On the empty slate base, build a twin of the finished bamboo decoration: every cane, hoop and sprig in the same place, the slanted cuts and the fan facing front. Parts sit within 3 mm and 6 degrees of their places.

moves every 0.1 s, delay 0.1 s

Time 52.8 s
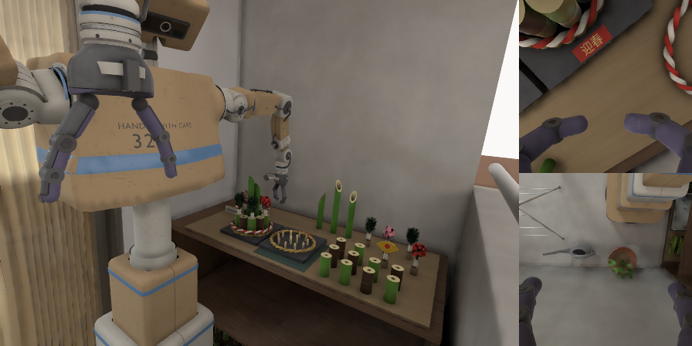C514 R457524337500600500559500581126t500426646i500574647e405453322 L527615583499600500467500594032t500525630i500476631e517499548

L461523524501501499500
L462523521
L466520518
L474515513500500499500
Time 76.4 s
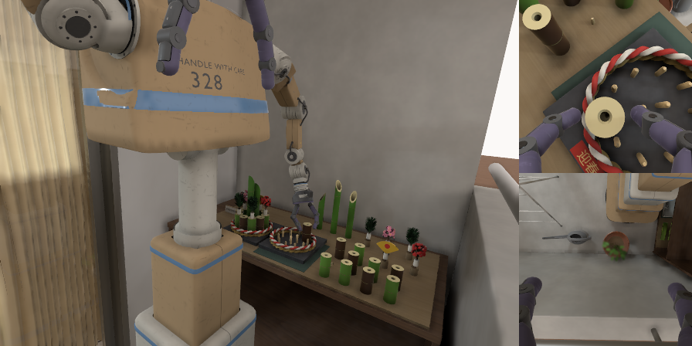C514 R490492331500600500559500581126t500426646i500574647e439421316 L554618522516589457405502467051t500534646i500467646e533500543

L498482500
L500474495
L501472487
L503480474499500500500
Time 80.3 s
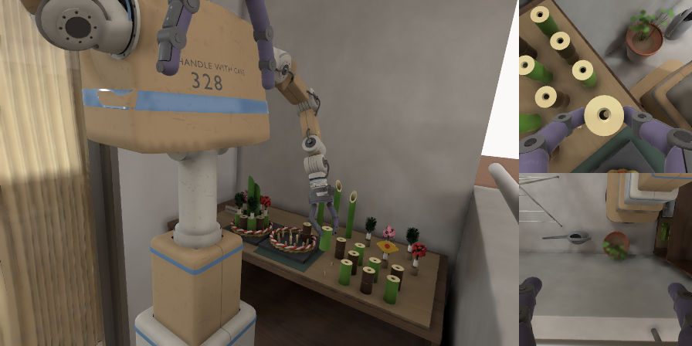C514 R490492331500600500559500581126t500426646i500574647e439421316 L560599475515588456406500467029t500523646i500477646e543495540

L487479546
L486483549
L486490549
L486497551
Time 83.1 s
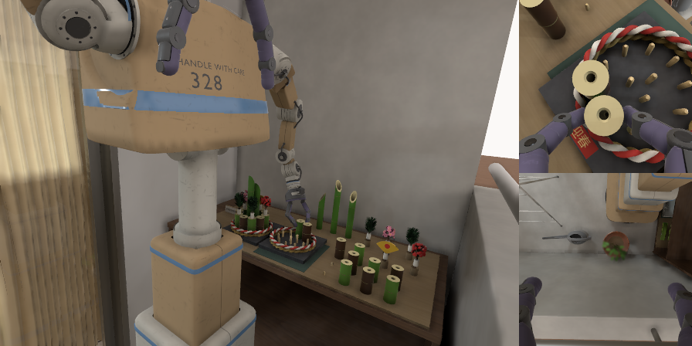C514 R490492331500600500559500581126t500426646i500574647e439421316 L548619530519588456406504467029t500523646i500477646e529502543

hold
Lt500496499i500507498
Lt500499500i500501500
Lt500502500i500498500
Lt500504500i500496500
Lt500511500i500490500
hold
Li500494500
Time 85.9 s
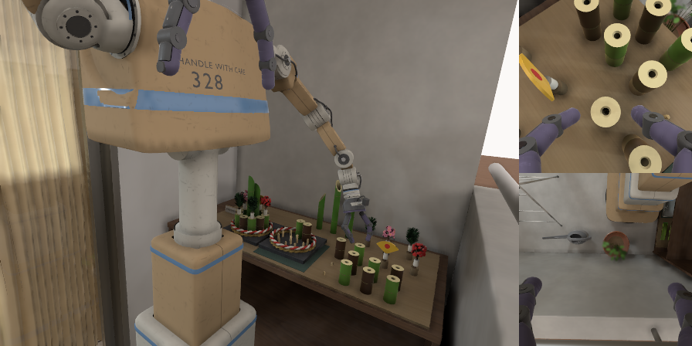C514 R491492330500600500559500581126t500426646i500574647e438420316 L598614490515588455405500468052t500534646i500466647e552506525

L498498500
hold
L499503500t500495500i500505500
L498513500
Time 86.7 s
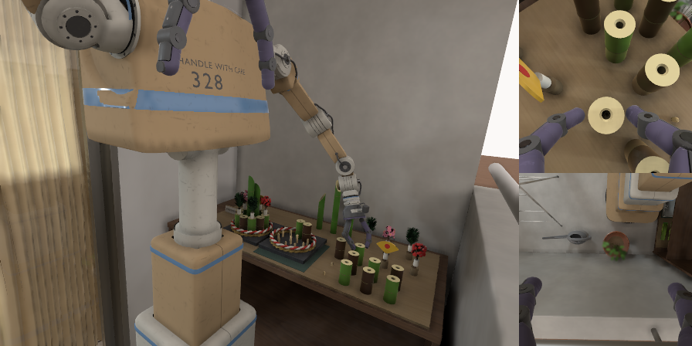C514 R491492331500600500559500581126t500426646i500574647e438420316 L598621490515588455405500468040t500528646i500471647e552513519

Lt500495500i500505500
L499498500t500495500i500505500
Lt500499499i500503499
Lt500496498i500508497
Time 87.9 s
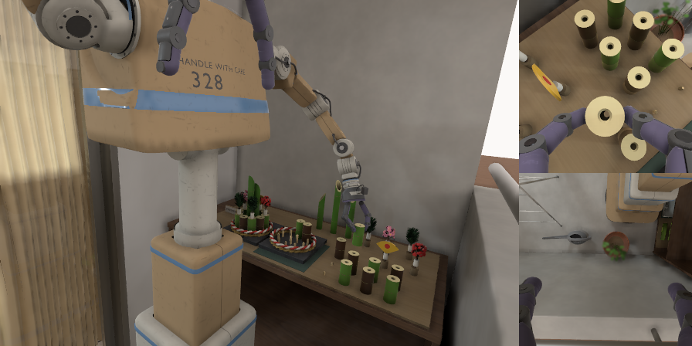C514 R490492331500600500559500581126t500426646i500574647e438420316 L594602492514588455404501472029t500523645i500477646e551497533

L459489519499517501500
L457493520499518500500
L457494520499518500500
L457495519500518500500
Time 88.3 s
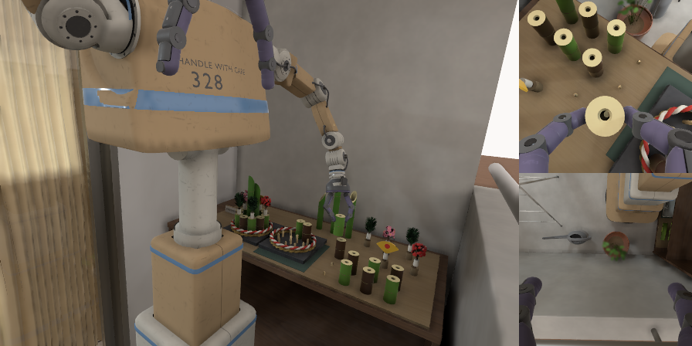C514 R490492331500600500559500581126t500426646i500574647e438420316 L577598501502588453400501497029t500523645i500477646e550485539

L459495518500517500500
L460495518500516501500
L467496515500514501500
L474497511499511500500
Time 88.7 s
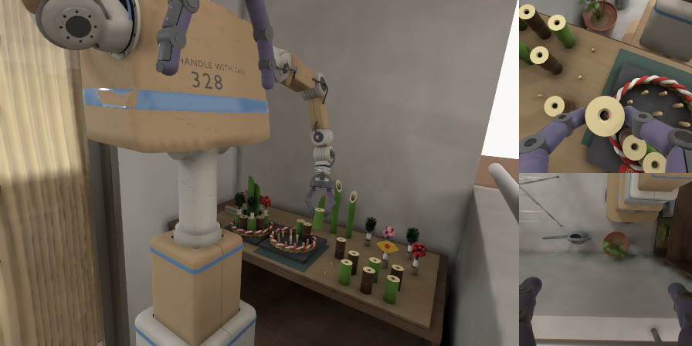C514 R490492331500600500559500581126t500426646i500574647e438421316 L558597510489588455403500524029t500523645i500477646e550478541

L484497507500506500500
hold
L498498500500501500500
hold
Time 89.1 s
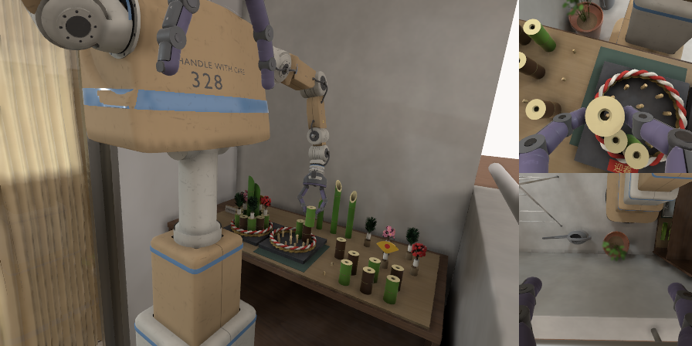C514 R490492331500600500559500581126t500426646i500574647e439421316 L555596512487588455404500529029t500523645i500477646e550478541

hold
L498509500
L498518499500500499500
L498521500
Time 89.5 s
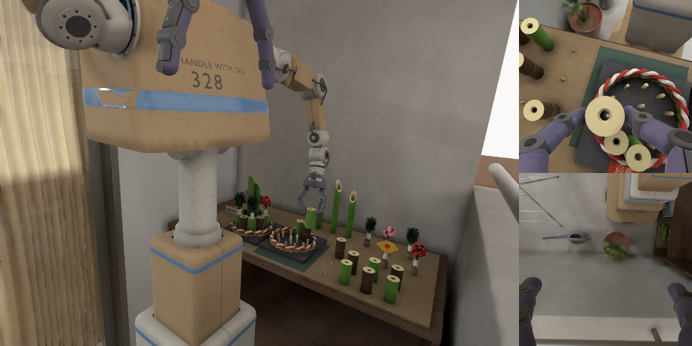C514 R490492331500600500559500581126t500426646i500574647e438420316 L554599512487588455404500529029t500523645i500477646e549479541

L498521502500500499500e497523496
L499519503e498522495
L500517503
L498516502
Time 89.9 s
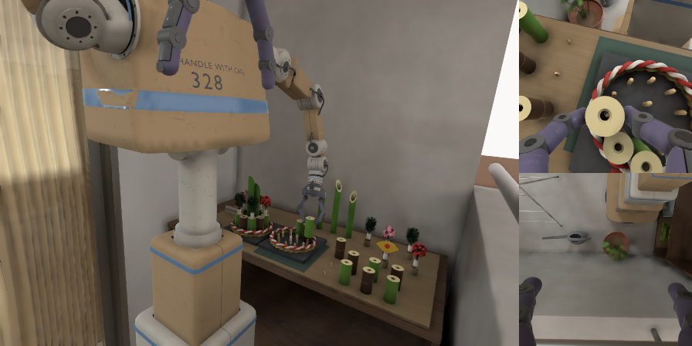C514 R491492331500600500559500581126t500426646i500574647e438421316 L554610513487588454405501530029t500523645i500477646e546491539

L499517501
L499516500
L499515500
L498509500
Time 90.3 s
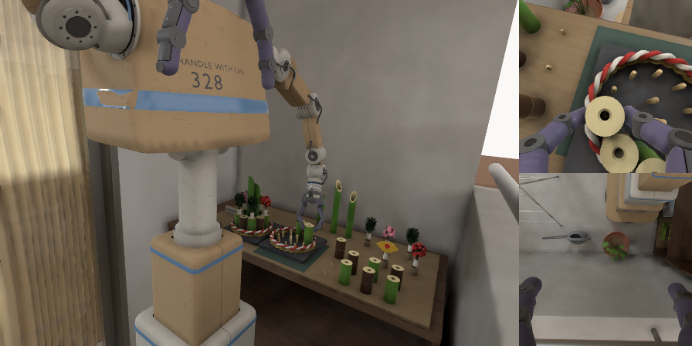C514 R490492331500600500559500581126t500426646i500574647e438421316 L555617513487588454404502530029t500523645i500477646e544500536

hold
L499498500
hold
hold
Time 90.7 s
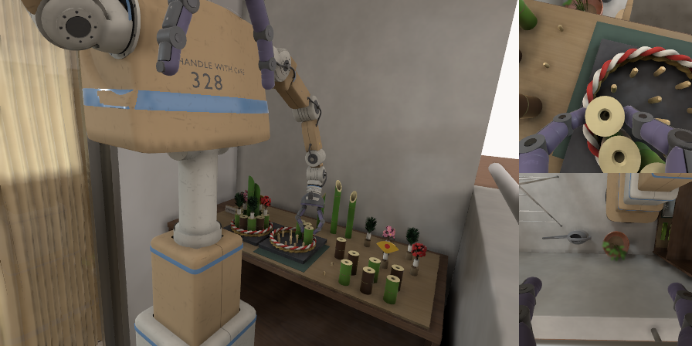C514 R490492331500600500559500581126t500426646i500574647e438421316 L555618513488588455404502530029t500523645i500477646e544501536

hold
Lt500496499i500506499
Lt500499500i500501500
Lt500502500i500498500
Lt500504500i500496500
Lt500510500i500490500
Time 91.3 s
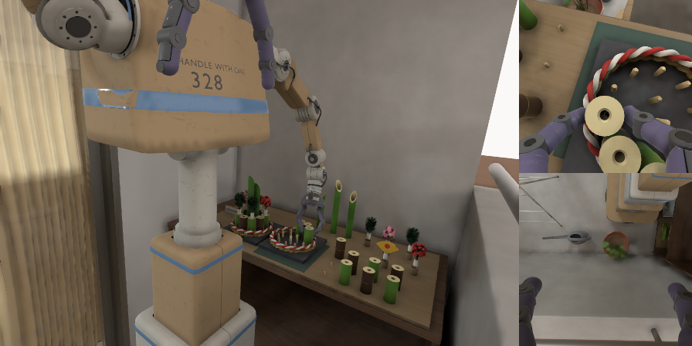C514 R490492331500600500559500581126t500426646i500574647e438421316 L555618513488588455404502529032t500524646i500476647e544501536

Lt500509500
Li500494500
hold
L499493500
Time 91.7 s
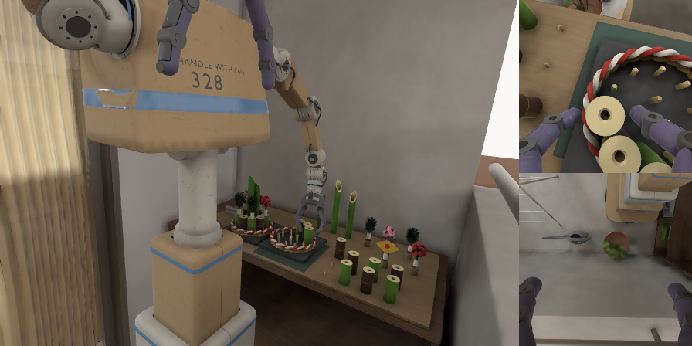C514 R490492331500600500559500581126t500426646i500574647e438421316 L555618513488588455404502529050t500534646i500467647e544501536

L499484500
L501476499501501500500
L505470497501503499500
L513475493503507499500
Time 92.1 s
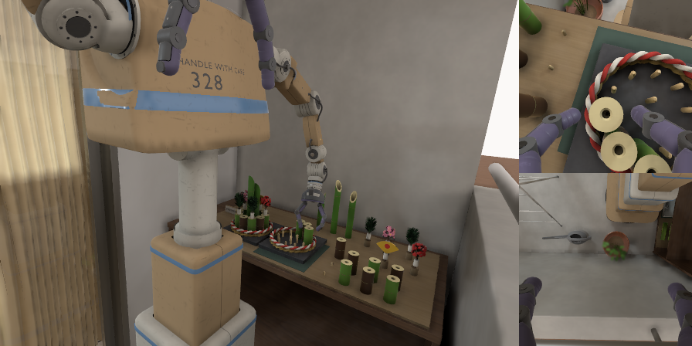C514 R490492331500600500559500581126t500426646i500574647e439421316 L555612513487589456405502530051t500535646i500466647e546494538

L523487489505511499500
L532497485506513499500
L537505483506513498500
L539510482506512498500
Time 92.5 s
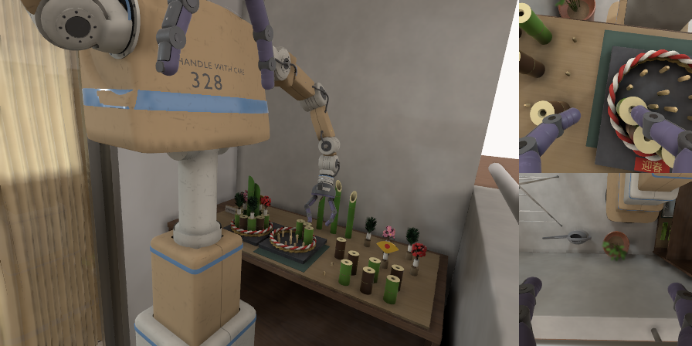C514 R491492331500600500559500581126t500426646i500574647e439421316 L567607508483592465411501545051t500535646i500466647e552493534

L537513482505509498500
L530512485503506499500
L522510488502504499500
L514506492502503499500
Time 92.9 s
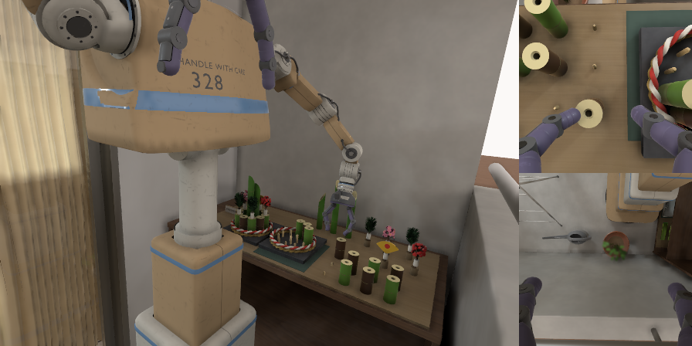C514 R491492331500600500559500581126t500426646i500574647e438421316 L580612502481594471417501555051t500535646i500466647e557502523

hold
hold
hold
hold
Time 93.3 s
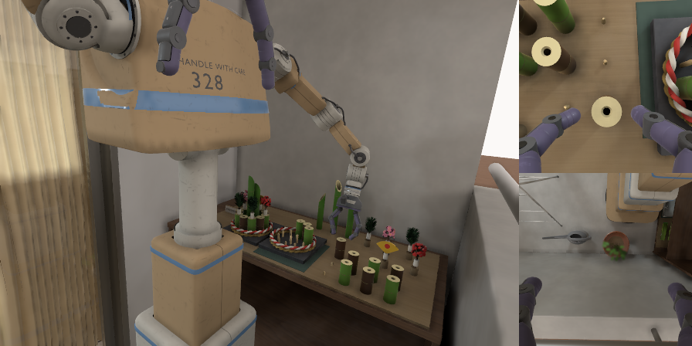C514 R490492331500600500559500581126t500426646i500574647e438421316 L584614500481594473418500558051t500535646i500466647e560505517

hold
hold
L498498498
hold
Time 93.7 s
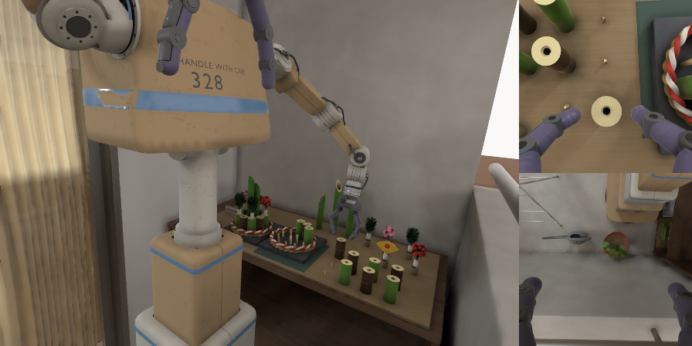C514 R491492331500600500559500581126t500426646i500574647e438421316 L584614500481595473418500558051t500535646i500466647e560505517

hold
hold
L498508500t500495500i500505500
L498518500
L499518500i500505500
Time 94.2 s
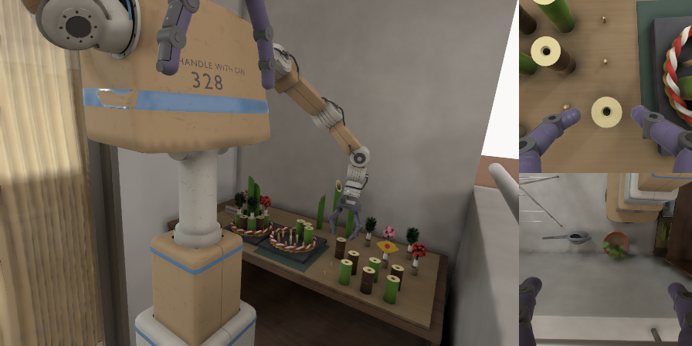C514 R490492331500600500559500581126t500426646i500574647e438421316 L583617500481594473418500558047t500532646i500468647e560509512

L499514500t500496500i500505500
L499507500t500496500i500505500
Lt500496500i500505500
L499499500t500496500i500505500
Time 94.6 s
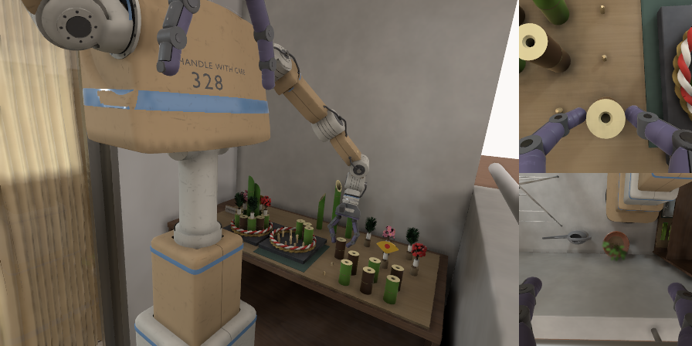C514 R491492330500600500559500581126t500426646i500574647e438421316 L584622500481594473418500558037t500528646i500474647e559514505

Lt500496500i500505500
Lt500499500i500503499
L497496499t500496499i500508498
L497487500t500492498i500512496
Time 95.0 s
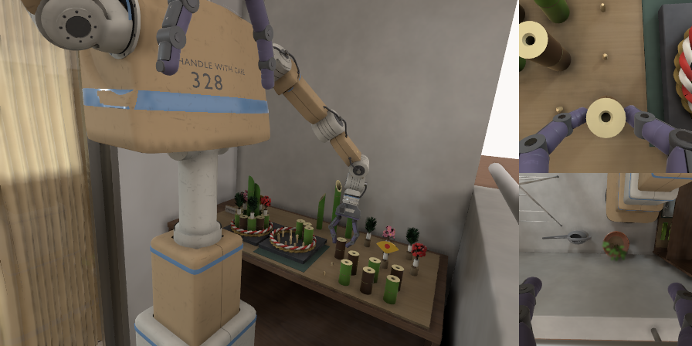C514 R490492331500600500559500581126t500426646i500574647e438420316 L584623500481595473418500558033t500526646i500476647e559514504

L498476500t500491497i500513496
L498464500t500490497i500513496
L497457501500501500500
L492455505499504500500
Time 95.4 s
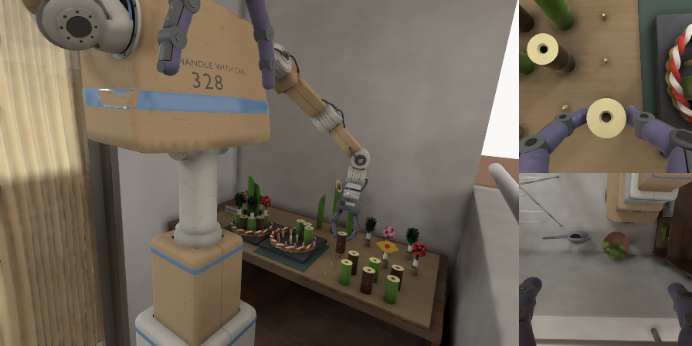C514 R491492331500600500559500581126t500426646i500574647e438421316 L584612500482595474418500558031t500525646i500477646e558502522

L484459508499508501500
L476465514499513501500
L470473519499516501500
L467479520499518501500
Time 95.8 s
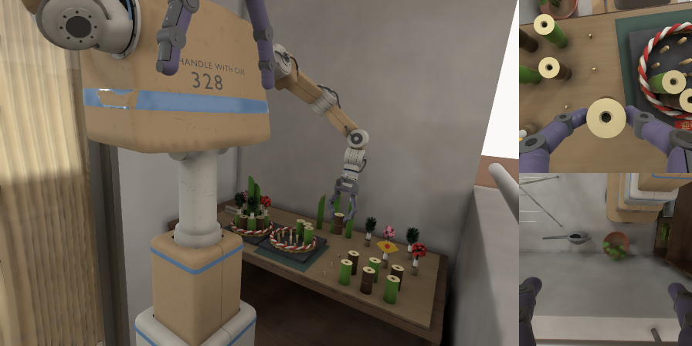C514 R490492331500600500559500581126t500426646i500574647e438421316 L578597504479595476426500567031t500525646i500477646e556490531

L467484521500519501500
L467489521500518500500
L468493520500518500500
L468497520500518501500
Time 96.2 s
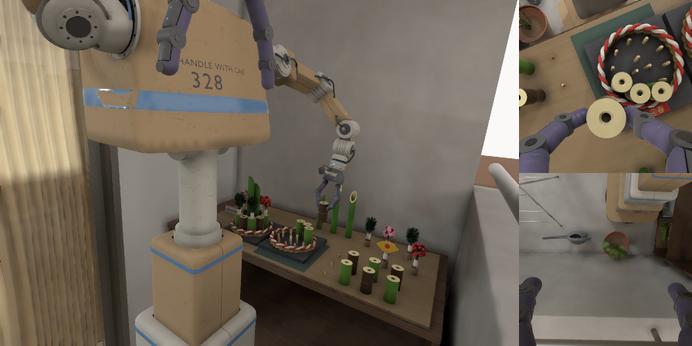C514 R490492331500600500559500581126t500426646i500574647e438421316 L565591513473595483446500584031t500525646i500477646e553479537

L468501520500518501500
L469504520500518500500
L468506520500518500500
L469507519500517500500
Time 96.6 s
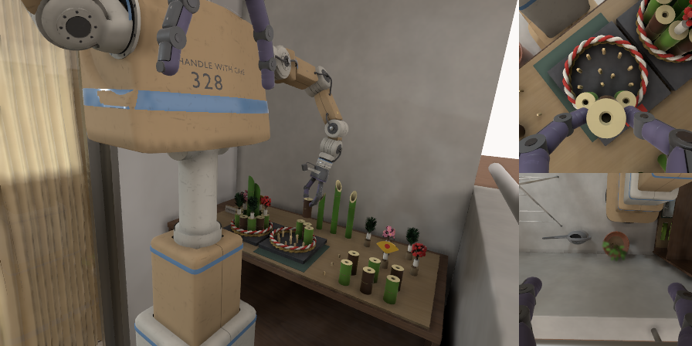C514 R490492331500600500559500581126t500426646i500574647e438421316 L550592524469595492475500597031t500525646i500477646e552474540

L472508518500516500500
L478507513500512500500
L484505509500508500500
L490502505500505500500
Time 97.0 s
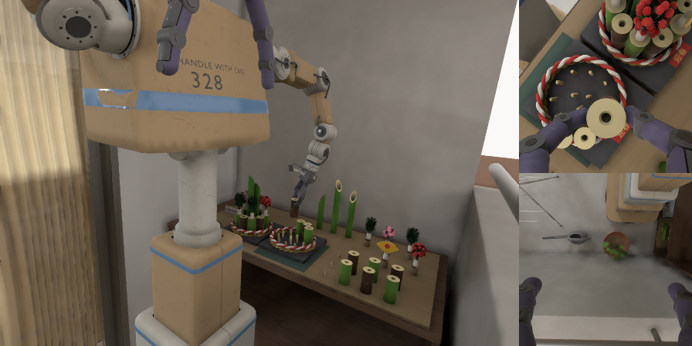C514 R490492331500600500559500581126t500426646i500574647e438421316 L541595531468595498494500600031t500525646i500477646e551475540

hold
hold
hold
L499507499
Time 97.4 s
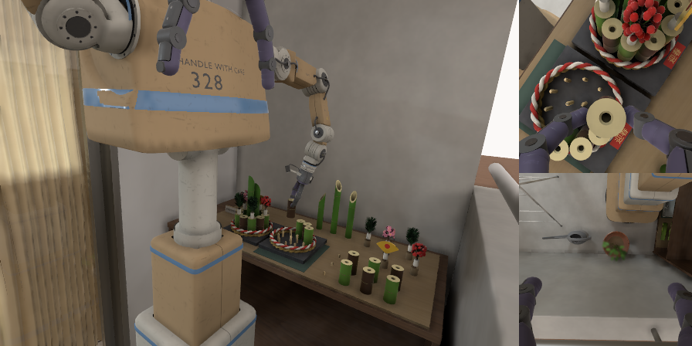C514 R491492331500600500559500581126t500426646i500574647e438421316 L538596532467595499499500600031t500525646i500477646e551475540

L499517499
L499521499
L500521500
L502519499
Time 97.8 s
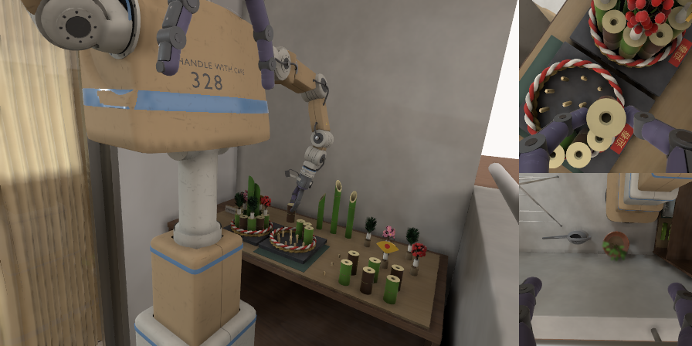C514 R490492331500600500559500581126t500426646i500574647e438421316 L539603532467594499498501600031t500525646i500477646e550482539

L503516498
L502516499
L500517500
L498517500
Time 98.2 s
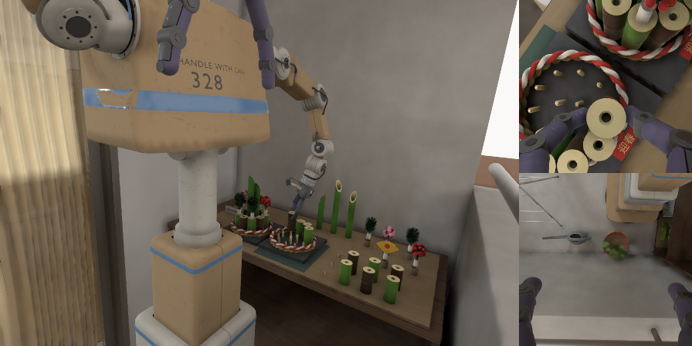C514 R490492331500600500559500581126t500426646i500574647e438421316 L540611532467594499498501600031t500525646i500477646e550491537

L498515500
L499508500
hold
L499499499500500499500
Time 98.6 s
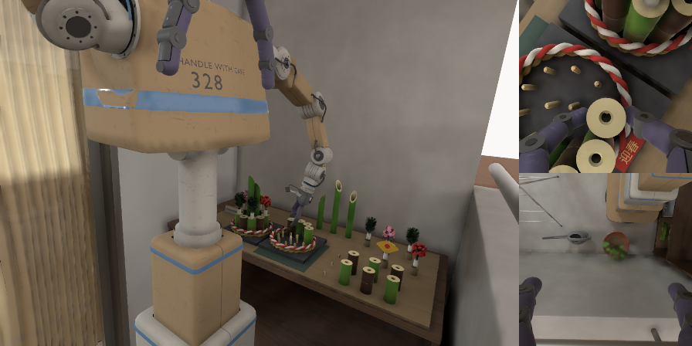C514 R490492331500600500559500581126t500426646i500574647e438421316 L540618532467594499498500600031t500525646i500477646e548497535

Le503499498
hold
hold
hold
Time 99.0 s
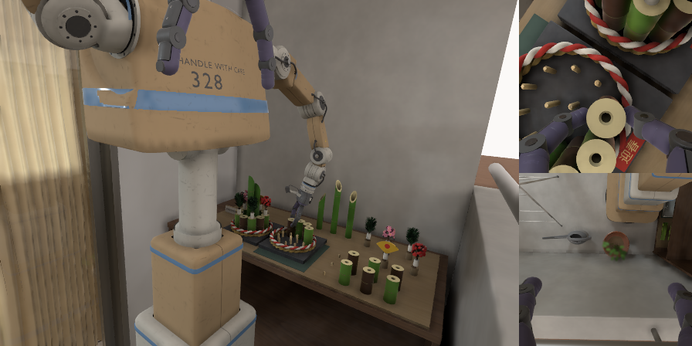C514 R490492331500600500559500581126t500426646i500574647e439420316 L540618532468595499499500600031t500525646i500477646e549497534

Lt500493498i500510497
Lt500498499i500503499
L499498500t500501500i500499500
Lt500503500i500497500
Lt500505500i500495500
Lt500509500i500489500
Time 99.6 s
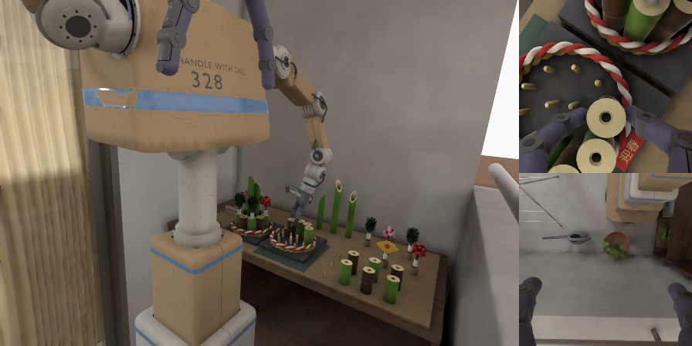C514 R490492331500600500559500581126t500426646i500574647e438420315 L540618532468595499498501600036t500528646i500475647e549497534

Lt500506500i500491500
Li500495500
L498496500
L498486500
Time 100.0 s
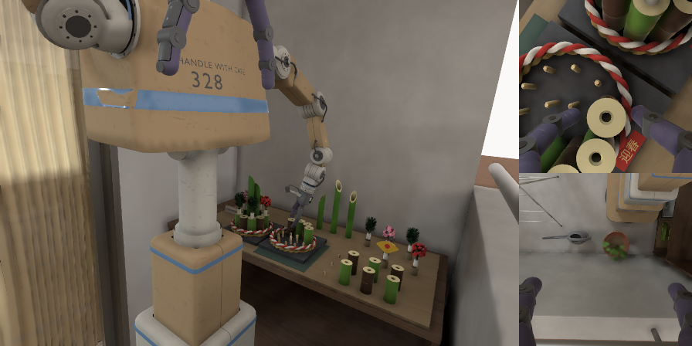C514 R490492331500600500559500581126t500426646i500574647e439420316 L540618532468595499498501600051t500534646i500466647e549497534

L499476498500499500500
L503469493500496501500
L507469485500492501500
L512475475499487502500
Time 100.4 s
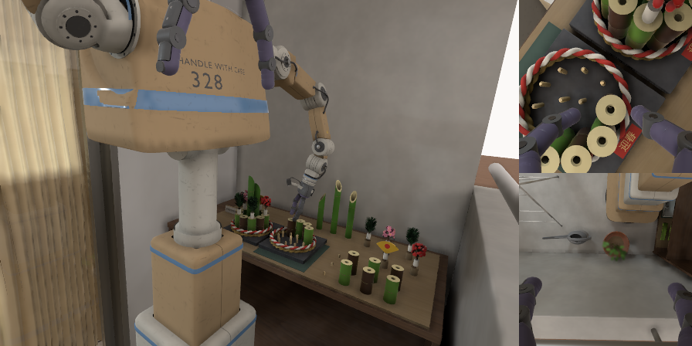C514 R490492331500600500559500581126t500426646i500574647e439420316 L542606528468595497492500600051t500535646i500466647e551486538

L516484467499484503500
L519488464499482503500
L519490463499481502500
L518492464499481502500
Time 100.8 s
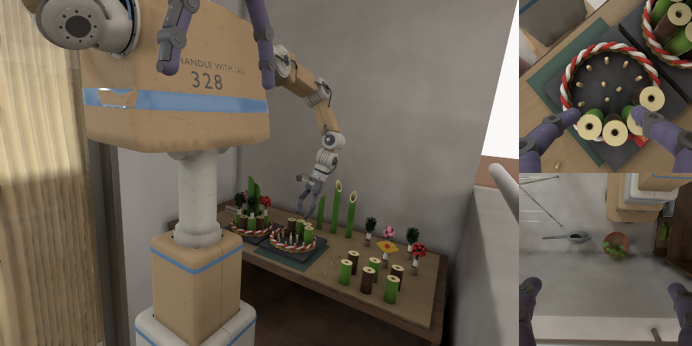C514 R491492331500600500559500581126t500426646i500574647e439420316 L548601515466593489470500595051t500535646i500466647e552485537

L518494463499481503500
L519498462498481502500
L519501463498481502500
L518504464498481502500
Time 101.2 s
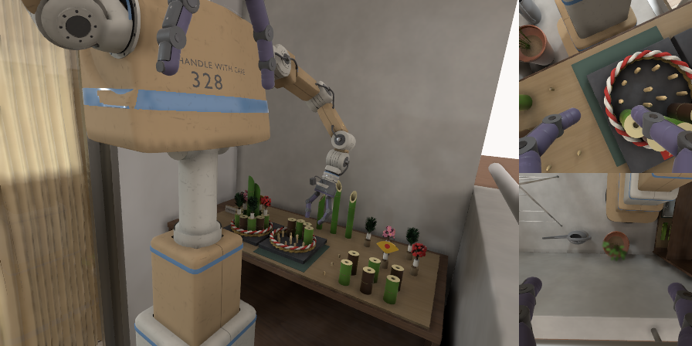C514 R490492331500600500559500581126t500426646i500574647e438420316 L557600499468592478444500583051t500535646i500466647e554489534

L518507463498481501500
L518509462498481501500
L518511463498481501500
L518512464498482501500
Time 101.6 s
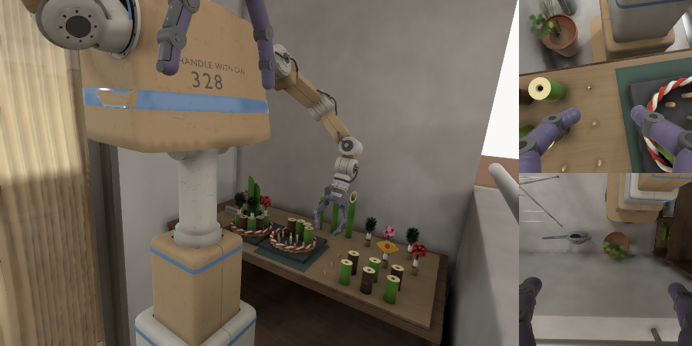C514 R490492331500600500559500581126t500426646i500574647e438420316 L565604482473590467423500564051t500535646i500466647e555497529

L518514464498482501500
L517515465498482500500
L516514467498483500500
L513511473499486500500
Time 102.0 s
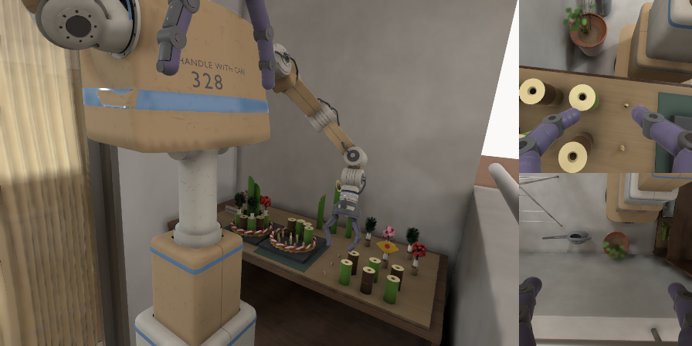C514 R491492331500600500559500581126t500426646i500574647e438420316 L573611466481589458409500541051t500535646i500466647e556507520

L509508481499490499500
L504504491500495499500
hold
hold
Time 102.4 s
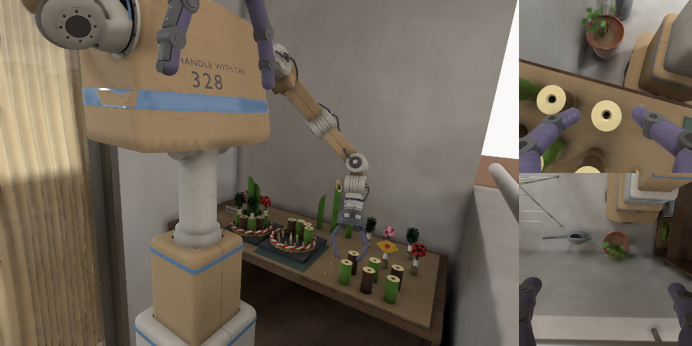C514 R490492331500600500559500581126t500426646i500574647e438420316 L576614459486588455404500529051t500535646i500466647e555512515

L498498500
hold
L499500500t500495500i500505500
L499509501
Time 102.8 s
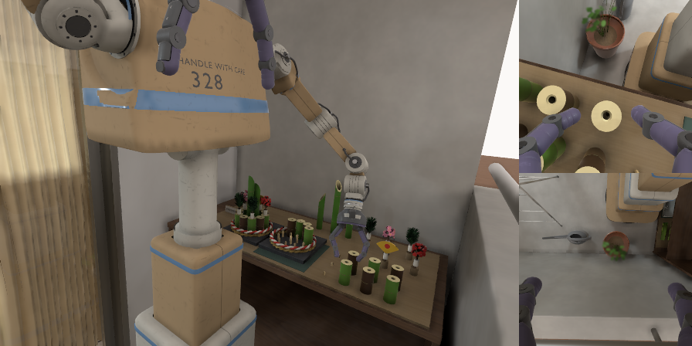C514 R490492331500600500559500581126t500426646i500574647e438420316 L576614459486588455404500529051t500534646i500467647e555512515

L499517501t500495500i500505500
L499518500t500495500i500505500
L499514499t500495500i500505500
L499507499t500495500i500505500
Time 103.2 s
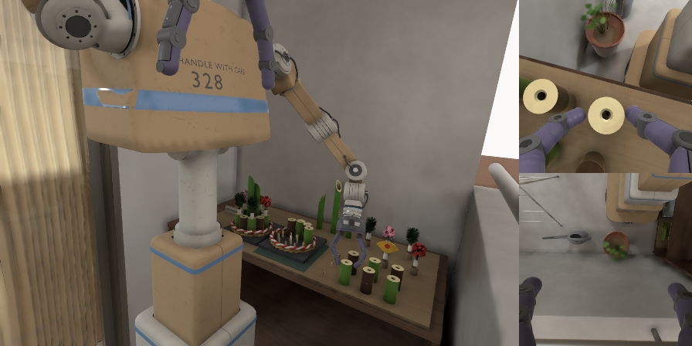C514 R491492330500600500559500581126t500426646i500574647e438420316 L576622459486588455404500530036t500526646i500474647e555517508

Lt500495500i500505500
L498499500t500495500i500505500
Lt500498499i500503499
Lt500496498i500508497
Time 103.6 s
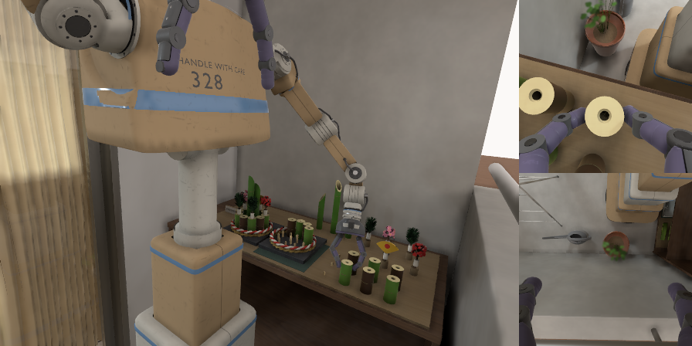C514 R490492331500600500559500581126t500426646i500574647e438420316 L576623459486588455404500530031t500524646i500476647e555517508

L499496500t500492497i500513495
L499486500i500513496
L499474500t500491498e504484520
L498462501e505476526
